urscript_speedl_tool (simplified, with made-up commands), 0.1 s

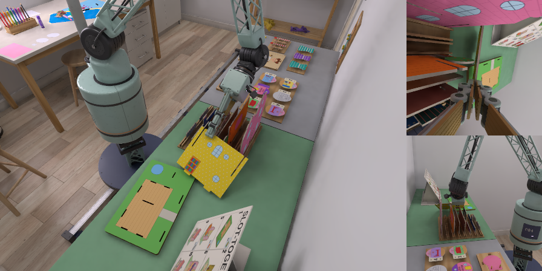R 43 654 622, -47 61 -64, -31 -79 -52, 3. Base. Camera 790, 1 73 68, 100 -2 0

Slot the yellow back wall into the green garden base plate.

speedl(in_tool([-0.004, 0.130, -0.020, 0.09, 0.01, -0.07]), a=5)
rq_move(255)
set_base([0.000, 0.000, 0.00])
